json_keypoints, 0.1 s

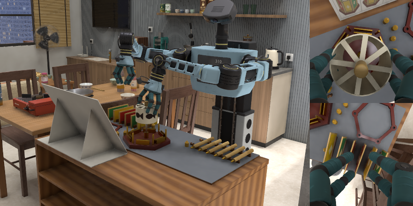R 404 -354 239, 16 6 -98, 33 -94 0, 24, tips 19 -20 131, 19 20 131, -19 20 131, -19 -20 131. L 506 -86 168, 30 -12 -95, -35 -94 1, 83, tips 19 50 131, 19 -50 131, -19 -50 131, -19 49 131. Base. Camera 1582 962 590, -71 -66 -25, -68 73 2
{"right": {"points": [384.3, -361.2, 357.3, 396.6, -333.5, 239.1, 411.2, -375.0, 239.1], "thumb": [18.6, -20.0, 131.2], "index": [18.6, 20.2, 131.2], "middle": [-18.6, 20.0, 131.1], "ring": [-18.6, -19.6, 131.1]}, "left": {"points": [470.9, -71.7, 282.2, 488.2, -134.7, 169.0, 524.5, -38.0, 167.9], "thumb": [18.6, 49.6, 131.0], "index": [18.6, -49.9, 131.0], "middle": [-18.6, -50.1, 131.1], "ring": [-18.6, 48.9, 131.3]}, "base": [0.0, 0.0, 0.000]}

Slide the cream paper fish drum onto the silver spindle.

{"right": {"points": [384.1, -361.1, 357.2, 396.5, -333.4, 239.0, 411.1, -375.0, 239.1], "thumb": [18.6, -20.6, 131.2], "index": [18.6, 20.9, 131.1], "middle": [-18.6, 20.7, 131.1], "ring": [-18.6, -19.7, 131.0]}, "left": {"points": [470.5, -71.2, 260.5, 490.3, -127.4, 147.3, 521.6, -44.3, 146.3], "thumb": [18.5, 43.7, 131.6], "index": [18.6, -37.9, 131.8], "middle": [-18.6, -37.0, 131.7], "ring": [-18.6, 37.4, 131.9]}, "base": [-0.2, -0.1, 0.000]}
